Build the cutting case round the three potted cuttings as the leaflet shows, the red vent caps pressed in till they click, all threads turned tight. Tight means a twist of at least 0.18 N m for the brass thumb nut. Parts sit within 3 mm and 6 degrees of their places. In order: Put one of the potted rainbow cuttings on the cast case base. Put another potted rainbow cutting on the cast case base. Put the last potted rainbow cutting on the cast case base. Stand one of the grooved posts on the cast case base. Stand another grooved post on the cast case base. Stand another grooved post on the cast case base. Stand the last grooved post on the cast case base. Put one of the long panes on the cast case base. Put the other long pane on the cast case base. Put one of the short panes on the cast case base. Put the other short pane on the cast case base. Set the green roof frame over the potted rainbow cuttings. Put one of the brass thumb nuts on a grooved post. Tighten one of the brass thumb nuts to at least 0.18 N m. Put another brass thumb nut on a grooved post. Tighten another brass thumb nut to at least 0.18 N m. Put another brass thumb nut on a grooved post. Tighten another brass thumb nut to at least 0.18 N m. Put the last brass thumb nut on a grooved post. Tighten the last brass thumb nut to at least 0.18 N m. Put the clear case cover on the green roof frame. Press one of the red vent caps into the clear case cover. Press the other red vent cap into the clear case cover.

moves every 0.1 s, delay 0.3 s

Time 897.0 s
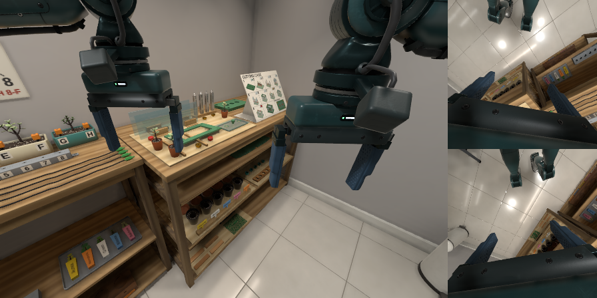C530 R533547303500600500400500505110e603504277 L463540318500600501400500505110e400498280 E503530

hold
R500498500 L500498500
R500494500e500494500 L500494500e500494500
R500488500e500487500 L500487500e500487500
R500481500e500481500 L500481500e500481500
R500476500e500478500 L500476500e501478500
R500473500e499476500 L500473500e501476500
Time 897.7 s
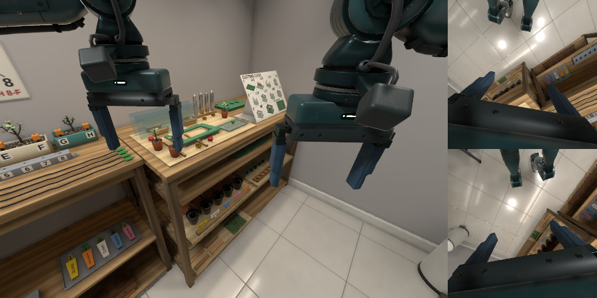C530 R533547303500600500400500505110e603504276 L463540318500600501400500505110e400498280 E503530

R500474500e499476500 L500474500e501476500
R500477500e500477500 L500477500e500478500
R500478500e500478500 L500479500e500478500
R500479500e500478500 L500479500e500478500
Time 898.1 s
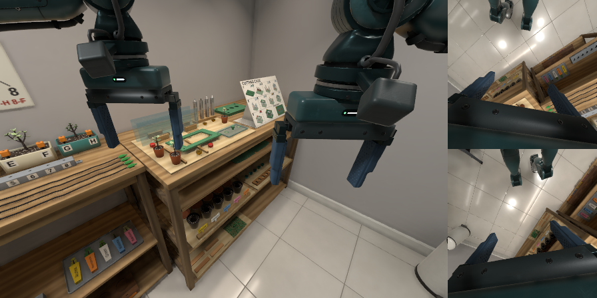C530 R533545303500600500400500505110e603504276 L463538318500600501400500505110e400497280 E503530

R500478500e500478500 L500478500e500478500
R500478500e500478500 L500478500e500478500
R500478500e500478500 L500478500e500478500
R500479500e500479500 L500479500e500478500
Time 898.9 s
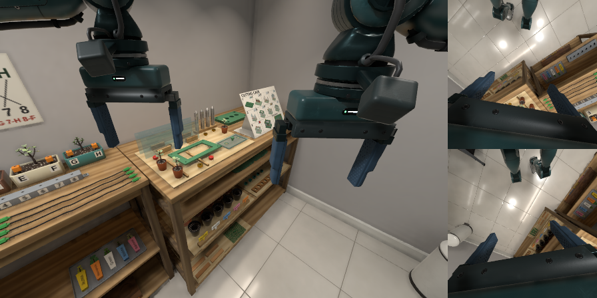C530 R533545303500600500400500505110e602504276 L463538318500600501400500505110e400497280 E503530

R500480500e500480500 L500480500e499480500
R500485500e501481501 L500484500e499481501
R500491500e501486501 L500491500e499486501
hold
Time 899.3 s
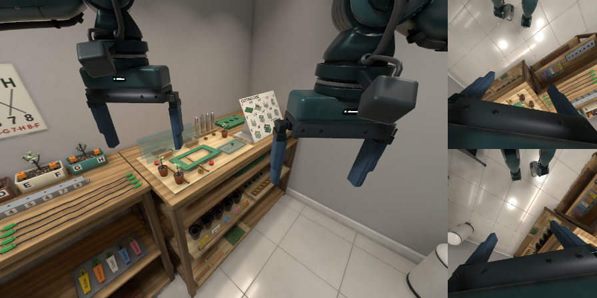C530 R533545303500600500400500505110e602504276 L463538318500600501400500505110e400497280 E503530

hold
L500499500
hold
hold
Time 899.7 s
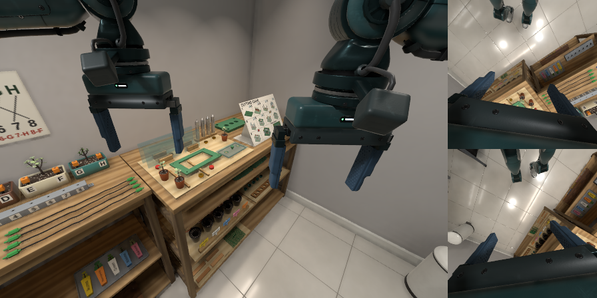C530 R533547303500600500400500505110e603505277 L463540318500600501400500505110e400498280 E503530

hold
B503498500
B507496500
B512493501
B517491501
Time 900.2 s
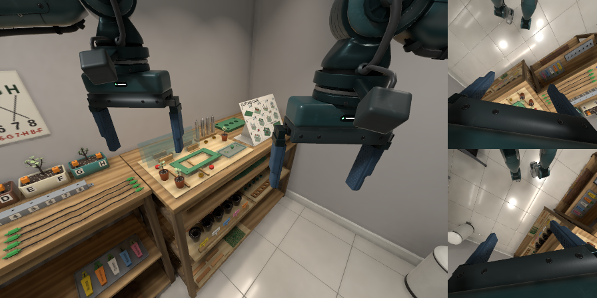C530 R533547303500600500400500505110e603504277 L463540318500600501400500505110e400498280 E503530

B522488501
B526486501
B529484502
B533482502
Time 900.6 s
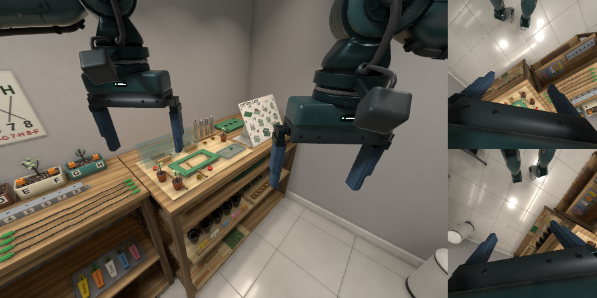C530 R533547303500600500400500505110e604504278 L463540318500600501400500505110e401498282 E503530

B537479502
B541477502
B545475503
B548474503
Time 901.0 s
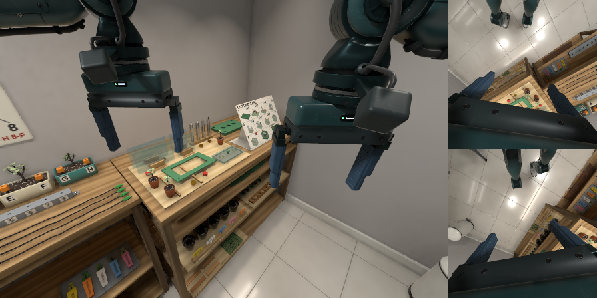C530 R533547303500600500400500505110e604504279 L463540318500600501400500505110e401498282 E503530

B551472503
B554470502
B557469503
B560468503
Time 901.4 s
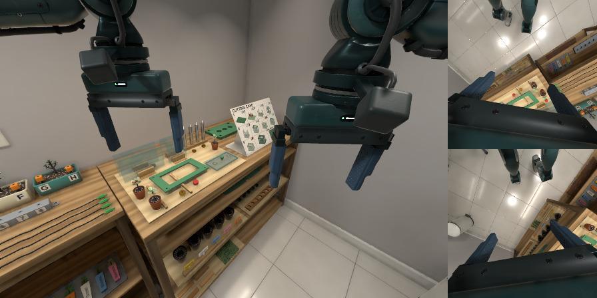C530 R533547303500600500400500505110e603504277 L463540318500600501400500505110e400498280 E503530

B562466504
B564465503
B565464503
B566464503
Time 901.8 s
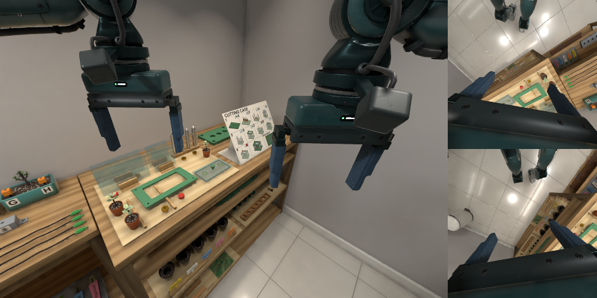C530 R533547303500600500400500505110e605504280 L463540318500600501400500505110e402498283 E503530

B567463504
B568462504
B569462504
B570462504
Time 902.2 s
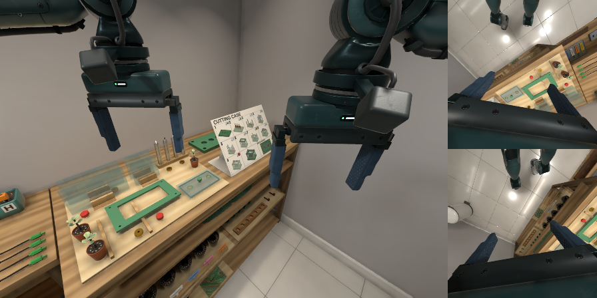C530 R533547303500600500400500505110e605504280 L463540318500600501400500505110e402498283 E503530

B569462504
B568462504
B568463503
B567464503
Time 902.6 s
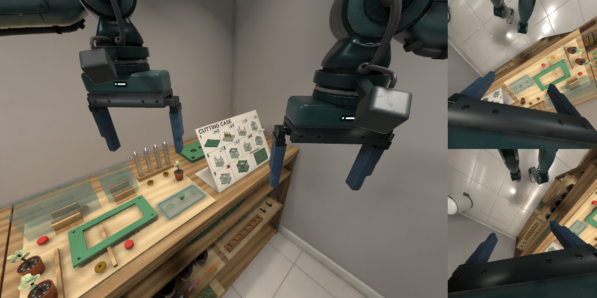C530 R533547303500600500400500505110e605504280 L463540318500600501400500505110e402498283 E503530

B566464504
B564465504
B562466503
B560467503
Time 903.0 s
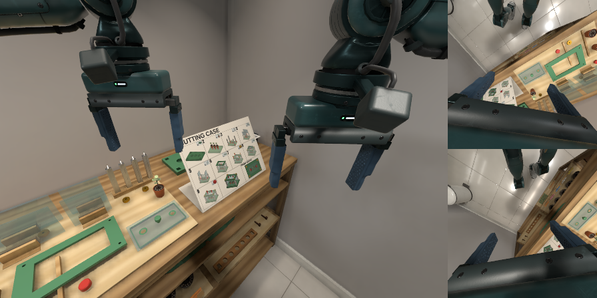C530 R533547303500600500400500505110e605504280 L463540318500600501400500505110e402498283 E503530

B557468503
B555470503
B552472503
B549473503
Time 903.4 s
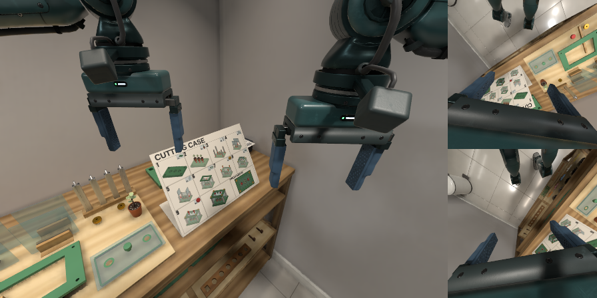C530 R533547303500600500400500505110e604504279 L463540318500600501400500505110e401498283 E503530

B545475502
B542477502
B538479502
B534481502
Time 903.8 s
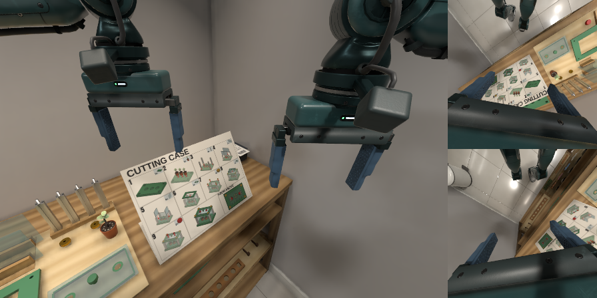C530 R533547302500600500400500505110e604504279 L463540318500600501400500505110e401498282 E503530

B530483502
B526486502
B522488501
B518490501
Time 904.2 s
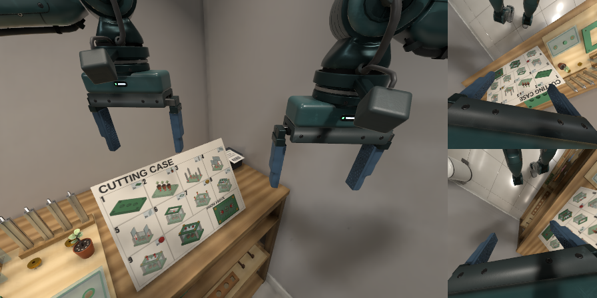C530 R533547302500600500400500505110e604504278 L463540318500600501400500505110e400498281 E503530

B513493500
B508495500
hold
hold
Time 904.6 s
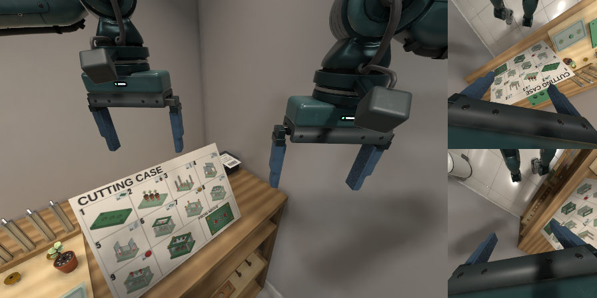C530 R533547302500600500400500505110e603504277 L463540318500600501400500505110e400498281 E503530

hold
hold
hold
hold
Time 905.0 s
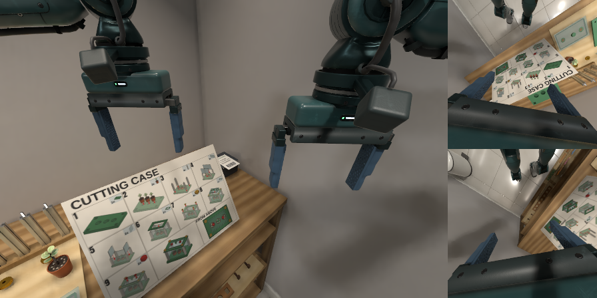C530 R533547303500600500400500505110e603504277 L463540318500600501400500505110e400498280 E503530

hold
hold
E513502
E540507
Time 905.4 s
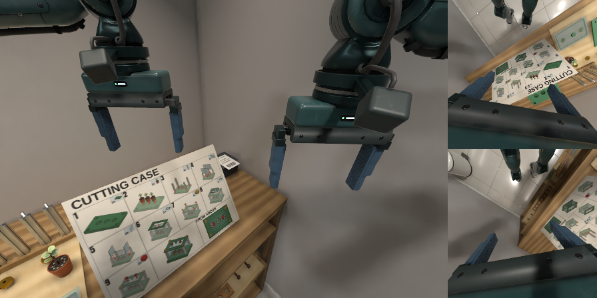C530 R533547303500600500400500505110e603504277 L463540318500600501400500505110e400498280 E503530

E575513
E608519
E629522
E635523
E624521
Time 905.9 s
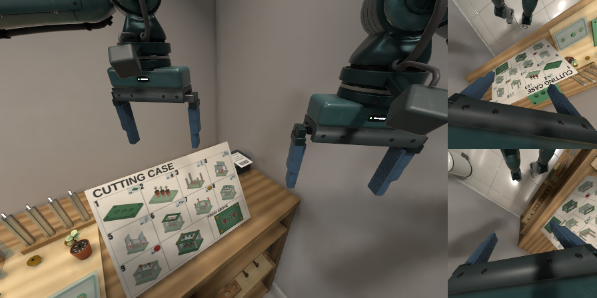C532 R545546295500600500403500523110e610504257 L479539323500600501403500522110e411497297 E513531

E598517
E561511
hold
hold
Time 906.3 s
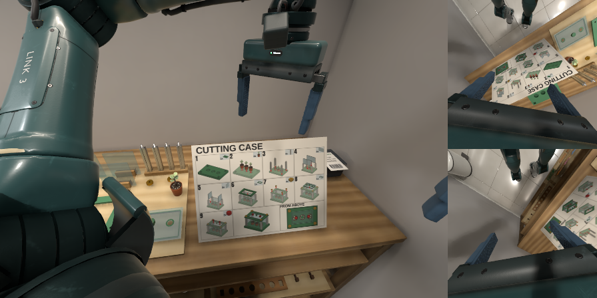C537 R573544262500600500428500570110e609502196 L531537320500600500428500569110e459495333 E544537

hold
hold
hold
hold
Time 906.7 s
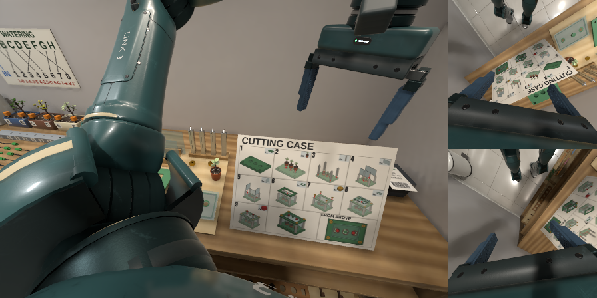C539 R577544250500600500440500580110e602501180 L545537314500600500440500580110e475495338 E553538

L500510502
L499521507500499499500
L497531521501496497500
L496533536502493494460
L494529547502492492460e472522515
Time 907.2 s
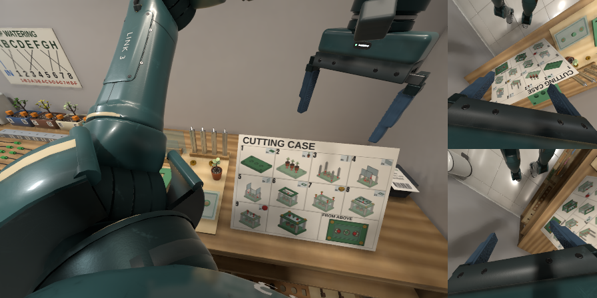C539 R577544250500600500440500580110e602501180 L545541315501600500439500579110e474496340 E553538

L494521553503491492460e470521512
L493514556504490492500e471520509
L492510557504489492500e473521508
L488508556504488492500e472520506
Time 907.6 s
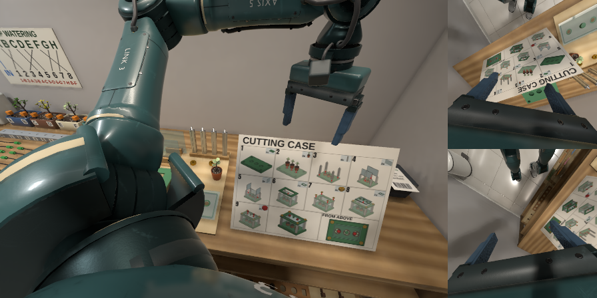C539 R578544250500600500440500580110e603501180 L543553336512599505430505571083e464505346 E553538

L481508554504486493500e471520504
L471509548504482494500e466522501
L462510541504479496500e463525499
L454512533503478498500e462527496
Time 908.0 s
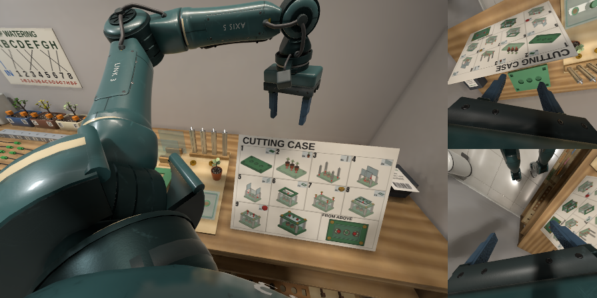C539 R577544250500600500440500580110e602501180 L538556356520597511420510560066e453514348 E553538

L449512527502477499500
L446513520500477500500
L444513516500476501500
L443513512499476501500
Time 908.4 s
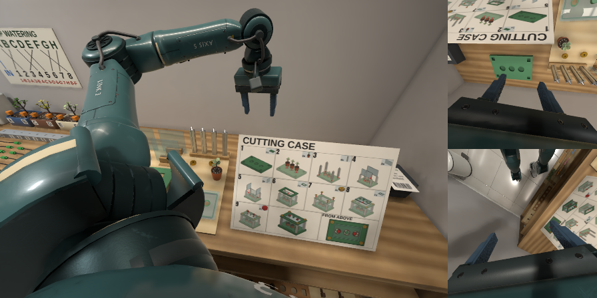C539 R578544250500600500440500580110e602501180 L520561371520596521406512533066e437525347 E553538

L443513509499476501500
L442513506498477502500
L442513504498477502500
L442513502498477501500e477530477
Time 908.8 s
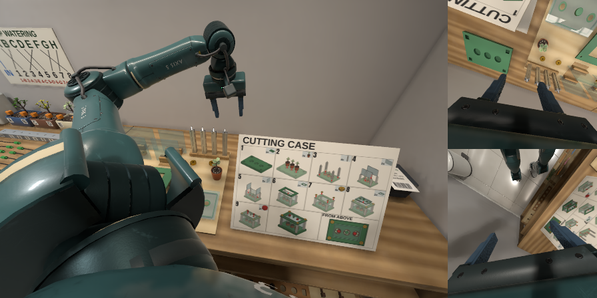C539 R577544250500600500440500580110e602501180 L497567376512596525401512500066e424542342 E553538

L442513501497477501500e475520474
L441513499497477501500e474511471
L441512498497477501500e474506469
L442512497497477501500e474501467
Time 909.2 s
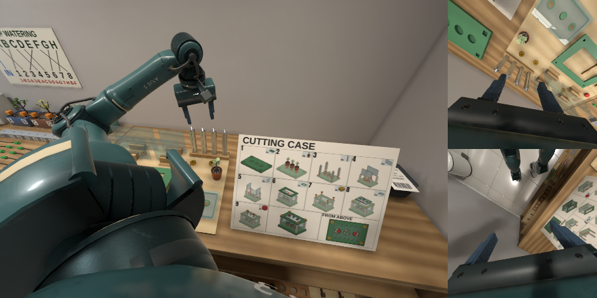C539 R578544250500600500440500580110e602501180 L470573378502597524408511463066e414555332 E553538

L442512497496478500500e476495467
L443513496496478500500e476490465
L443513496497478499500e479484466
L443513495497478499500e481479466
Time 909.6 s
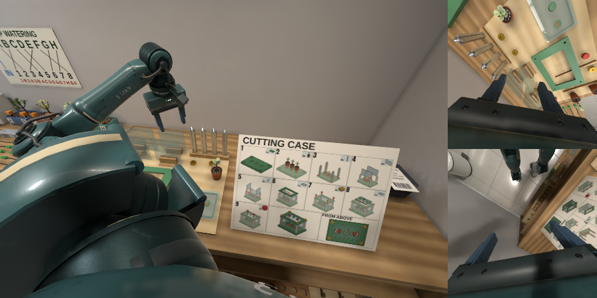C539 R577544250500600500440500580110e602501180 L449578377496598519422508438066e403556319 E553538

L443512495497478499500e484475468
L444513496497478499500e488480472
L444513496498478498500
L444514496498478498500
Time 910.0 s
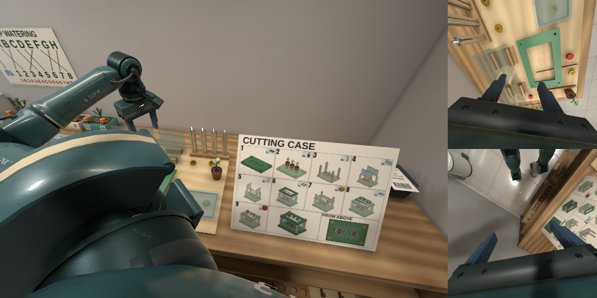C539 R578544250500600500440500580110e602501180 L425583375492599512445506416066e395548305 E553538

L444514495498478498500
L444514496498478498500e498502492
L445515496498478498500e499504495
L445516496499478497500e500505501
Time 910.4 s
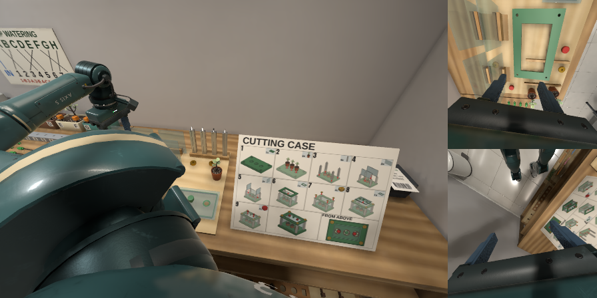C539 R578544250500600500440500580110e602501180 L402589373493600506475504403066e393546297 E553538

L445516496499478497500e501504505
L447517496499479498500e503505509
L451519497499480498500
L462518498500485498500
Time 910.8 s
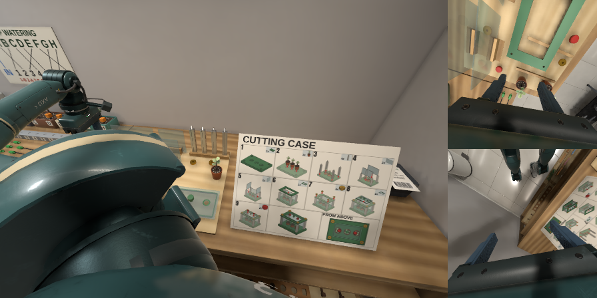C539 R577543250500600500440500580110e602501180 L379595371497600501506502400066e393547297 E553538

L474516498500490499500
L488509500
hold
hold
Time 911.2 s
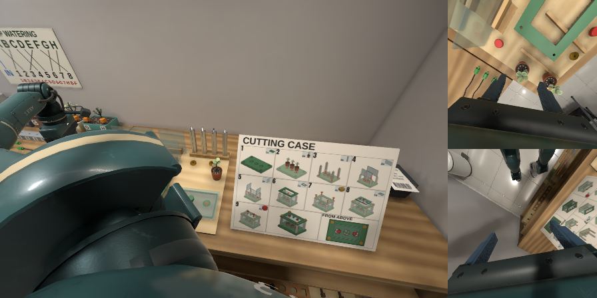C539 R578544250500600500440500580110e603501180 L363603370501600500529500404066e394549302 E553538

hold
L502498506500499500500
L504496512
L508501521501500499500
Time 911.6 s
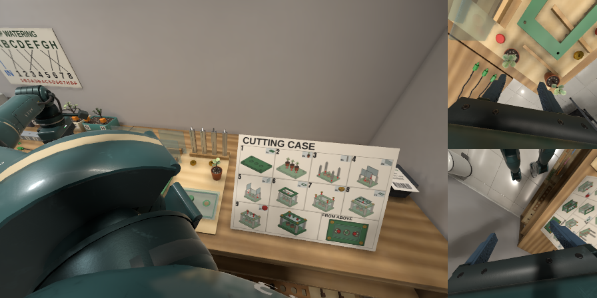C539 R578544250500600500440500580110e602501180 L362604370500600500530500405066e395549303 E553538

L510508526501500499500
L509512523
L506512515
L502507506501499500500
